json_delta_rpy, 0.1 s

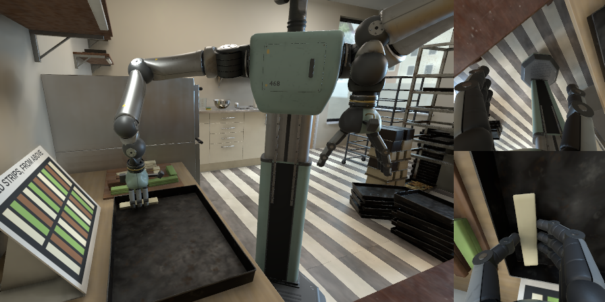R 296 -530 26, -17 -13 -98, 77 60 -21, 28, tips 0 -25 145, 23 20 147, 0 20 146, -23 21 146. L 360 174 276, 0 0 -100, 0 -100 0, 126, tips 0 76 145, 23 -74 147, 0 -74 147, -23 -74 147. Base. Camera 1014 14 472, -93 -25 -27, -27 96 2

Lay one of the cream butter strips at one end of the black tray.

{"right": {"thumb": {"thumb_x": 0.0, "thumb_y": -2.0, "thumb_z": 0.0}, "index": {"index_x": 0.0, "index_y": 2.8, "index_z": 0.4}, "middle": {"middle_x": 0.0, "middle_y": 2.0, "middle_z": 0.0}, "ring": {"ring_x": 0.0, "ring_y": 2.0, "ring_z": 0.0}}}
